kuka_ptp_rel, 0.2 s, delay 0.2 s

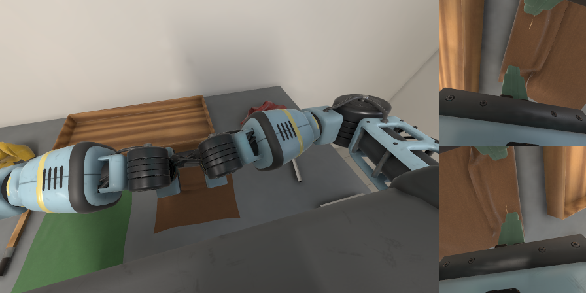R joints 97 26 -92 124 47 -90 8, 427 -49 56, 45 7 -89, 89 -1 45, 0. L joints 94 27 -89 124 46 -91 4, 431 49 57, 45 -8 -89, -89 1 -45, 0. Torso joints 451. Base. Head -14 52. Camera 160 -19 499, 60 -15 -78, -25 -97 0

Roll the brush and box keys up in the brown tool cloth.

R: PTP_REL {A1 0.49, A2 -0.33, A3 1.34, A4 -5.64, A5 8.16, A6 1.76, A7 -4.97}
L: PTP_REL {A1 1.07, A2 -0.65, A3 0.88, A4 -6.24, A5 8.54, A6 1.71, A7 -5.31}
L: GRIP(2.6)
SET_torso({t1 0.8})
